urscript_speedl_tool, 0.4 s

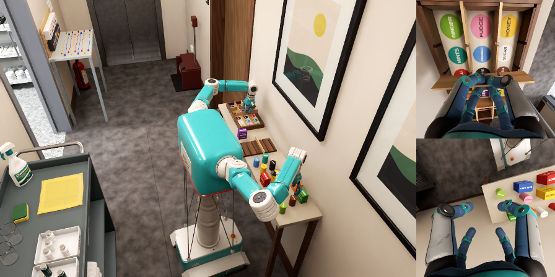R 379 1147 981, 1 100 0, 72 0 70, 59, tips 0 -36 123, 36 0 123, 0 36 123, -36 0 123. L 280 1337 1887, -12 99 2, -52 -5 -85, 2, tips 0 7 122, 8 0 123, 0 -8 122, -8 0 122. Base. Camera 2276, 0 65 76, 100 1 0

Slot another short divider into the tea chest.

speedl(in_tool([0.000, 0.000, 0.000, 0.00, 0.00, 0.00]), a=5) # right
rq_move(134) # right
set_thumb([0.000, 0.000, 0.000]) # right
set_index([0.000, 0.000, 0.000]) # right
set_middle([0.000, 0.000, 0.000]) # right
set_ring([0.000, 0.000, 0.000]) # right
speedl(in_tool([0.001, 0.001, 0.011, -0.02, -0.04, 0.00]), a=5) # left
rq_move(255) # left
set_thumb([0.000, 0.000, 0.000]) # left
set_index([0.000, 0.000, 0.000]) # left
set_middle([0.000, 0.000, 0.000]) # left
set_ring([0.000, 0.000, 0.000]) # left
set_base([0.000, 0.000, 0.000])
